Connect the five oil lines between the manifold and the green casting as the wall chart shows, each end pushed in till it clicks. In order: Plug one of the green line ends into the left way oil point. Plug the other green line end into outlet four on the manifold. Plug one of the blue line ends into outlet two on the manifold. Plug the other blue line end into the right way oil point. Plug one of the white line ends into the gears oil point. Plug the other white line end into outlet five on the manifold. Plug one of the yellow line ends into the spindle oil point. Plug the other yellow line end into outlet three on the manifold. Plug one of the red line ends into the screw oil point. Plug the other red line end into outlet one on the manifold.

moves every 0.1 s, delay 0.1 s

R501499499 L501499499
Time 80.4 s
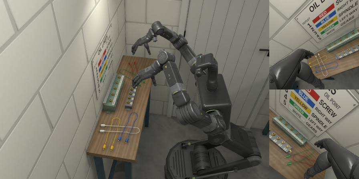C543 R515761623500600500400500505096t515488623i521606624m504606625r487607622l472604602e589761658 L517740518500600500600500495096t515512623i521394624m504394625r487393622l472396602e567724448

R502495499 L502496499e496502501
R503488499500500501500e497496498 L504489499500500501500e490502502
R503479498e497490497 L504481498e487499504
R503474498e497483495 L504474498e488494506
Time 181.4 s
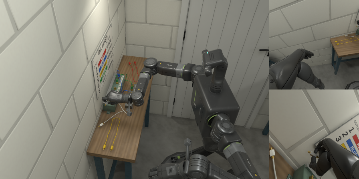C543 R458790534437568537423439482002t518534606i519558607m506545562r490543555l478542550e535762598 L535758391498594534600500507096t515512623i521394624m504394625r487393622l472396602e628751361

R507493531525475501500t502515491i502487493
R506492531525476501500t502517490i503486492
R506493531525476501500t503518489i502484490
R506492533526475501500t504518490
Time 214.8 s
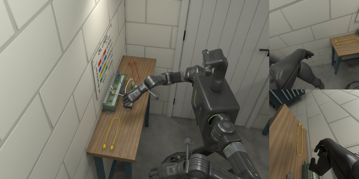C543 R487797523446584506439466428011t517529607i517566608m507544574r490540566l479539560e559807595 L535759391498594534600500507096t515512623i521394624m504394625r487393622l472396602e628751361

R484502451483528486500
R486502456483527487500
R487503459482527488500e482501438
R487504462481527489500e481491454
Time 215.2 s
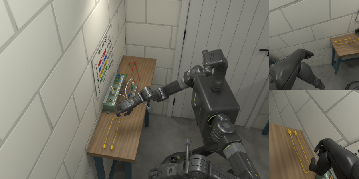C543 R481798503465594501411467468011t517529607i517566608m507544574r490540566l479539560e548812564 L535759391498594534600500507096t515512623i521394624m504394625r487393622l472396602e627751361

R487503465481527490500e479483467
R488503465481527491500e478478469
R488502465481528491500e484480464
R488503466481527490500e490483460
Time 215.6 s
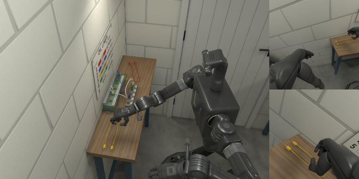C543 R476800485478596485404481519011t517529607i517566608m507544574r490540566l479539560e540804549 L535758391498594534600500507096t515512623i521394624m504394625r487393622l472396602e627751361

R489504465481527490500e490480463
R490513468482525491500e490480473
R491521472484523493500e493484480
R495525483490515495500e497492491
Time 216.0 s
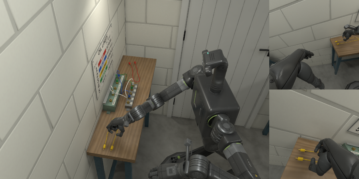C543 R472806472481594470414499551011t517529607i517566608m507544574r490540566l479539560e536796537 L535759391498594534600500507096t515512623i521394624m504394625r487393622l472396602e627751361

R498523493495507498500e498497501
R500516499e498499505
R500506501e497497504
hold
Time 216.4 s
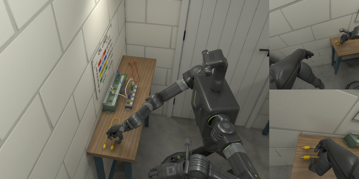C543 R471813470481593467417503556011t517529607i517566608m507544574r490540566l479539560e535795538 L535759391498594534600500507096t515512623i521394624m504394625r487393622l472396602e627751361

R500499501
hold
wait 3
R501498502
R502498502
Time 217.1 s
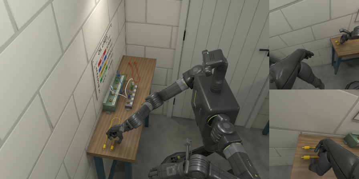C543 R471813470481593467417503556011t517529607i517566608m507544574r490540566l479539560e535795538 L535759391498594534600500507096t515512623i521394624m504394625r487393622l472396602e627751361

hold
hold
hold
R497508493499496500500e496494502
R495517486499492500500e493490504
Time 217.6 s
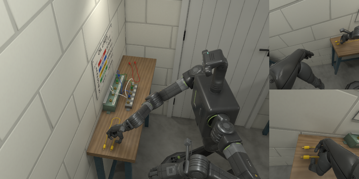C543 R472813470481593467417503555011t517529607i517566608m507544574r490540566l479539560e535794539 L535759391498594534600500507096t515512623i521394624m504394625r487393622l472396602e627751361

R495521487499493500500e493490504
R497520492499495500500e495493503
R499517497e498497503
R500513500e499499502
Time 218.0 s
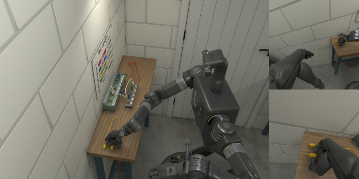C543 R470822464484592465412503547011t517529607i517566608m507544574r490540566l479539560e533791541 L535759391498594534600500507096t515512623i521394624m504394625r487393622l472396602e627751361

R500507501
hold
R501503501i500501501
hold
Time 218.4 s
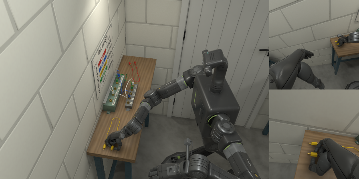C543 R470824464484592464412503547011t518529606i518565607m507544574r490540566l479539560e532791541 L535759391498594534600500507096t515512623i521394624m504394625r487393622l472396602e627751361

Rt500502500i500498501
Rt500505500i500496501
hold
Ri500496501
Ri501496501
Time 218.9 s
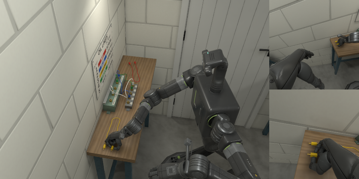C543 R469823464484592464412503547005t518533607i518562607m507544574r490540566l479539560e532791541 L535759391498594534600500507096t515512623i521394624m504394625r487393622l472396602e627751361

Rt500501498i500497499
Rt501511493i502488493m500500498r500500497l501501498
Rt503520488i504481488m500500497l501500497
R501502501500500499500t503522487i504481488m500500497r500500497l501500497
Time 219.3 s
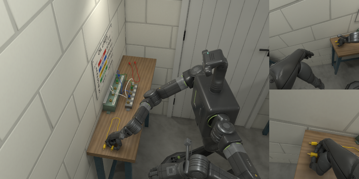C543 R470824464484592464412503547002t518534605i519558605m507544572r490540564l479539558e532791541 L535759391498594534600500507096t515512623i521394624m504394625r487393622l472396602e627751361

R501504501t503523486i504481489m500500497r500500497l500500497
R500504501i504481489m500500497r500500497
R500497501m500500497r500500497l500500498
R499488501i504480489m500500497r500500497l501501498
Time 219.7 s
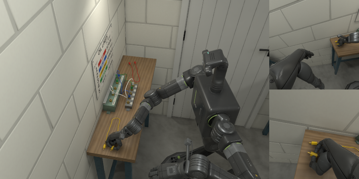C543 R470824464485592465412503547000t519536605i519558606m507544568r490540561l479539555e532791541 L535758391497594534600500507096t515512623i521394624m504394625r487393622l472396602e627751361

R499478501t501520487i504481489m500500497l501501498
R500474501t501516490i503485492m500500497r500501497l500501498
R501482501t500512492i502488494m500500497l500500498
Rt500509494i502491496m500500497r499501498l500500498
